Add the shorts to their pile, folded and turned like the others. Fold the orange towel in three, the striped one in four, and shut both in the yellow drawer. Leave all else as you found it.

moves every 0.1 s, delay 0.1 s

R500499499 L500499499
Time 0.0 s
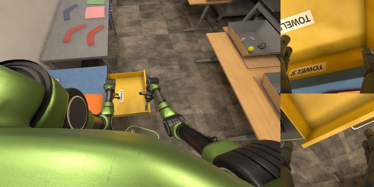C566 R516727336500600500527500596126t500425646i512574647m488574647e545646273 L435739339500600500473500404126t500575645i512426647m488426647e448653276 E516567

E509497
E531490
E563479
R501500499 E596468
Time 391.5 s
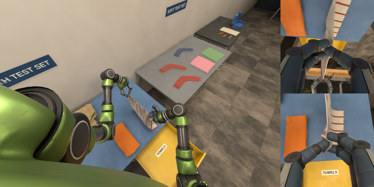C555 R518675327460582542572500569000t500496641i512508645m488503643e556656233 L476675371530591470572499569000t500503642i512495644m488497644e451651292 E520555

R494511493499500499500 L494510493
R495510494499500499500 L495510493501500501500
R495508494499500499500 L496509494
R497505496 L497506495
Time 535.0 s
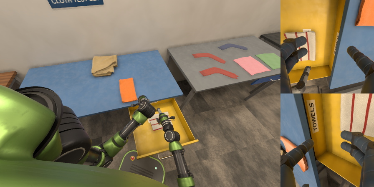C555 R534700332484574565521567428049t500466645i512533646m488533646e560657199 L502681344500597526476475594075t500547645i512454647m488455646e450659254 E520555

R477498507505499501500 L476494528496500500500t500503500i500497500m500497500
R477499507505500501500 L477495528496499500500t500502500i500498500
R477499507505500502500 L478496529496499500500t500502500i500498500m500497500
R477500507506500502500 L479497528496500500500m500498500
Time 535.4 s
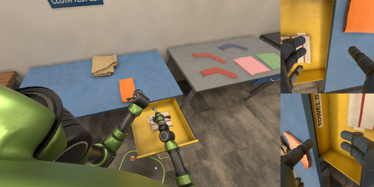C555 R526699335483570569520571433049t500466645i512533646m488533646e561657203 L495680353500598521476480595080t500549645i512452647m488452646e454659258 E520555

R476501507505500502500 L480498529496500500500t500502500i500498500m500498500
R476501507506499502500 L480499528497500500500i500498500
R476502507505499502500 L481500529497500501500t500502500i500497500m500498500
R476502507506499501500 L481501529497500501500t500502500
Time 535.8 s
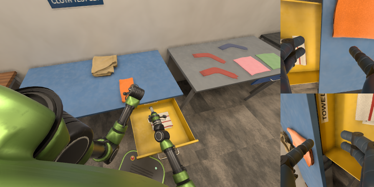C555 R519700337481566573519575437049t500466645i512533646m488533646e561658207 L488679362500599516476484596084t500551645i512450647m488450647e457658265 E520555

R476502507505499501500 L481502530497500500500t500502500i500498500m500497500
R477503508505499502500 L481503530497500500500t500502500m500498500
R479503508505499502500 L482505530497500500500t500502500i500498500m500498500
R480503509505499502500 L483505529497500500500
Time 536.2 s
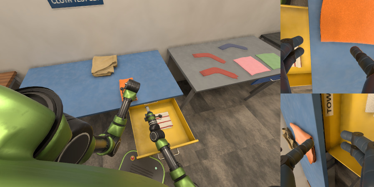C555 R511701340479561576518579442049t500466645i512533646m488533646e560658212 L482680372500599512476488596088t500553645i512448647m488448647e459657273 E520555

R481503509505500502500 L484506529497499500500
R482503509505500502500 L485506528497499500500
R483503509505500502500 L486507527497500500500
R485502510505500502500 L487507526497500500500
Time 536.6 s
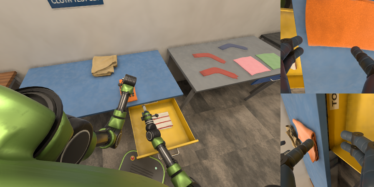C555 R505702343478556580516583446049t500466645i512533646m488533646e558659217 L477683381500600508476492597090t500554645i512447647m488447647e460655282 E520555

R486502511505500501500 L488507525
R488502511504501501500 L489507523498500500500
R489502511504501501500 L491508521498500500500
R490502511504501502500 L492508520498500500500
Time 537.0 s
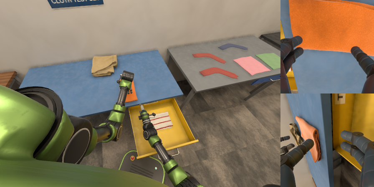C555 R501703347478552583515586450049t500466645i512533646m488533646e555659222 L473685390500600505476495597090t500554645i512447647m488447647e460652289 E520555

R491502512504501502500 L493510519498500500500
R491501512504501501500 L494511517
R492500512504501501500 L494513516499500500500
R492500512 L495515514499500500500
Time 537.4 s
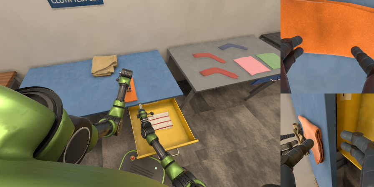C555 R498704351478548585513588454049t500466645i512533646m488533646e552658227 L471689396500600502476498597090t500554645i512447647m488447647e460650294 E520555

R493501511503500501500 L496516513
R494501511503500501500 L497516512499500500500
R495501511503500501500 L497516510
R496500511503501501500 L497515510
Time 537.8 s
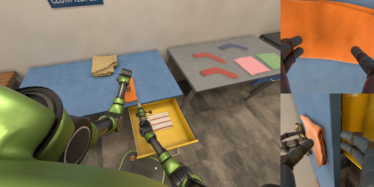C555 R495704355478544587511590457049t500466645i512533646m488533646e549657232 L469695400500600501476499597090t500554645i512447647m488447647e460648298 E520555

R497500508 L498512507
L499507504500500500500
hold
hold
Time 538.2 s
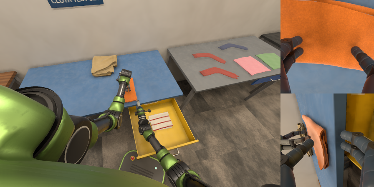C556 R494704358478542588511591459049t500466645i512533646m488533646e547657235 L468699403500600500476500597090t500554645i512447647m488447647e460647300 E520555

R500499499
hold
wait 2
L500500498
L500501498
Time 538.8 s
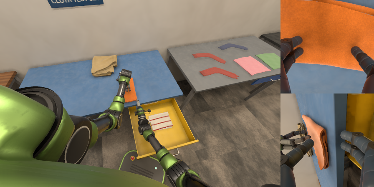C555 R494704358478542588511591459049t500466645i512533646m488533646e547657235 L468699403500600500476500597090t500554645i512447647m488447647e460647300 E520555

L500502498
L501502499
L501502499
L501502499
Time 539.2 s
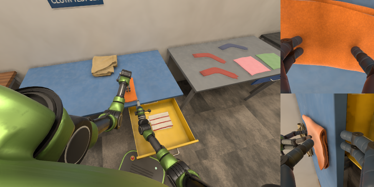C555 R494704358478542588511591459049t500466645i512533646m488533646e547657235 L468700403500600500476500597090t500554645i512447647m488447647e460647300 E520555

hold
L500502499
hold
L500501499
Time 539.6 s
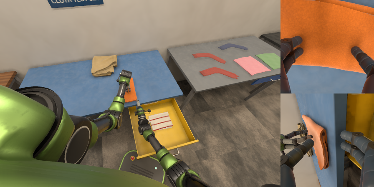C555 R494704358478542588511591459049t500466645i512533646m488533646e547657235 L468701403500600500476500597090t500554645i512447647m488447647e460647300 E520555

hold
L501501499
hold
L501501499
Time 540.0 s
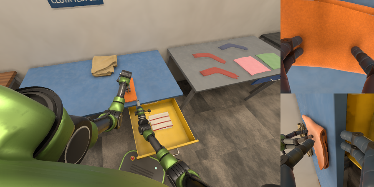C555 R494704358478542588511591459049t500466645i512533646m488533646e547657235 L468701403500600500476500597090t500554645i512447647m488447647e460647300 E520555

hold
L500500499
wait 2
L501500499
L503500498
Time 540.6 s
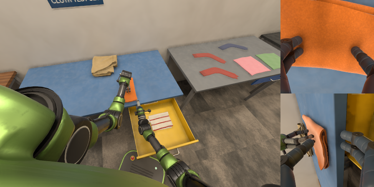C555 R494704358478542588511591459049t500466645i512533646m488533646e547657235 L468702403500600500476500597090t500554645i512447647m488447647e460647300 E520555

L506501498
L507501497500499500500
L508501497
L509500497
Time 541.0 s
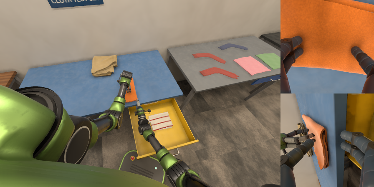C555 R494704358478542588511591459049t500466645i512533646m488533646e547657235 L470702403500600500475500597090t500554645i512447647m488447647e460647300 E520555

L510500497
L510500496
L510500496500499500500
L510501495
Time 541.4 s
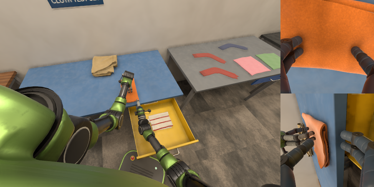C555 R494704358478542588511591459049t500466645i512533646m488533646e547657235 L473703402500600500475500597090t500554645i512447647m488447647e461647300 E520555

L510500495
L511501495
L511500494500499500500m500499500
L512501494
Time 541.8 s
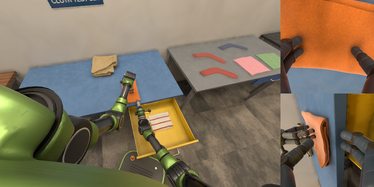C555 R494704358478542588511591459049t500466645i512533646m488533646e547657235 L476703401500600500474500597090t500554645i512447647m488447647e462648299 E520555

L512500493
L512501493
L512501492501499500500
L511501491
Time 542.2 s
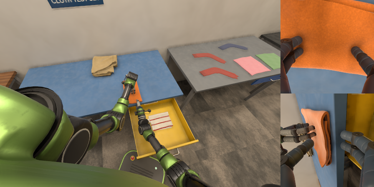C555 R494704358478542588511591459049t500466645i512533646m488533646e547657235 L480703399500600500473500596090t500554645i512447647m488447647e464648298 E520555

L511501490i500499500
L510501490500499500500
L509501490
L507501490
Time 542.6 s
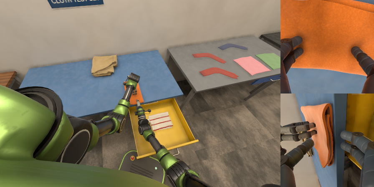C555 R494704358478542588511591459049t500466645i512533646m488533646e547657235 L483703396500600500472500596090t500554645i512447647m488447647e464649296 E520555

L505501489
L505501488t500500501
L504501488
L504501488
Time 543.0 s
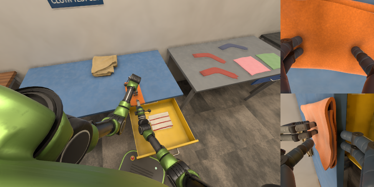C555 R494704358478542588511591459049t500466645i512533646m488533646e547657235 L485703393500600500472500596090t500554646i512447647m488447647e464650293 E520555

L504501488m500498500
L504502488i500498500
L503502489
L503501489t500500499
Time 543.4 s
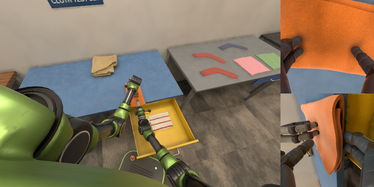C555 R494704358478542588511591459049t500466645i512533646m488533646e547657235 L486703390500600501472500596090t500554646i512447647m488447647e464651291 E520555

L502501490
L502502491
L501502492
hold
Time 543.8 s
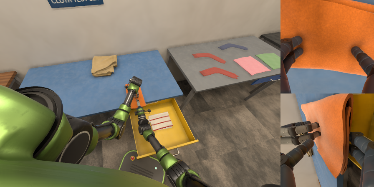C555 R494704358478542588511591459049t500466645i512533646m488533646e547657235 L487703388500600500472500596090t500554645i512447647m488447647e464652289 E520555

hold
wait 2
R501500499t500502500i500498500m500498500
R501501498t500506499i500496500m500496500
R501502498t500503500i500497500m500497500
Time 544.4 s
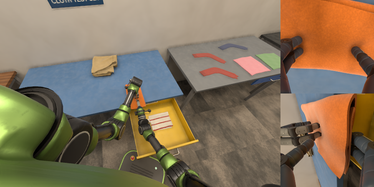C555 R494704358478542588511591459046t500468645i512531646m488531646e547657235 L487703387500600500472500596090t500554645i512447647m488447647e464652288 E520555

R501502497t500504500i500496500m500496500 Lm500498500
R500502497t500504500i500496500m500495500
R500502497t500504500i500496500 Li500498500
R500503498t500504500i500496500m500496500 Lt500500501
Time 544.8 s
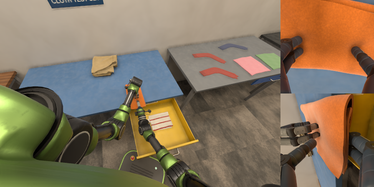C555 R494705357478542588511591459037t500473645i512527646m488527646e547657235 L487703387500600500472500596090t500554645i512447647m488447647e464652288 E520555

R501503498t500504500i500496500m500496500
R501502498t500504500i500496500m500496500 L500502499
R501502498t500504500i500496500m500496500
R501502498t500504500i500496500m500496500
